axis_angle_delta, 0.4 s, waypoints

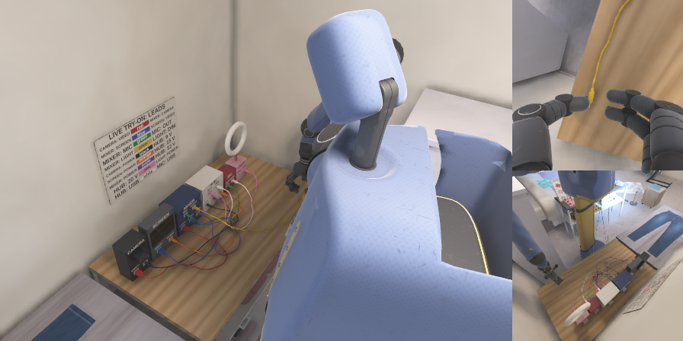R 217 -869 58, 0 -2 -100, 100 5 0, 24, tips 0 -24 159, 15 23 160, -15 23 160. Base. Camera 96 514 1234, 19 -76 -61, -96 -28 4

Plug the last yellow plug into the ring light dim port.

position: -1.0 0.0 -2.5; rotation: 0.02 0.06 -1.00 4.2; gripper: 2.4; thumb: 0.0 -0.1 0.0; index: 0.0 0.0 0.0; middle: 0.0 0.0 0.0
base: 0.0 0.0 0.0
